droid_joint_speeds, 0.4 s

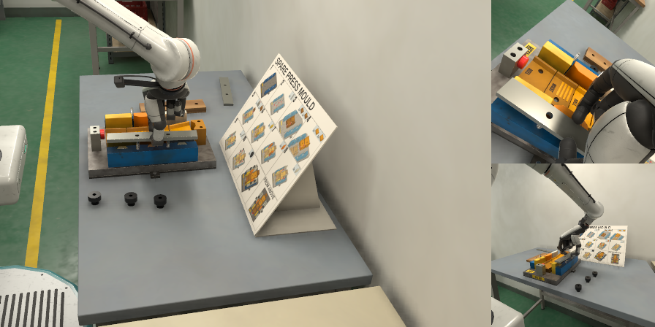R joints 24 21 98 3 99 -155, 522 -88 92, -4 1 -100, -1 100 1, 13, tips 27 41 155, 25 88 156, 9 64 89, -14 61 80, -31 59 72. Torso joints 468. Base. Camera 409 -1281 750, 24 82 -52, 97 -25 6

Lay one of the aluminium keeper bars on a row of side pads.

[0.00, 0.03, 0.02, 0.02, -0.03, -0.02, 1.00, 0.000, 0.000, 0.000, 0.000, 0.000, 0.000, 0.000, 0.000, 0.000, 0.000, 0.000, 0.000, 0.000, 0.000, 0.000, 0.000, 0.000, 0.000, 0.000]
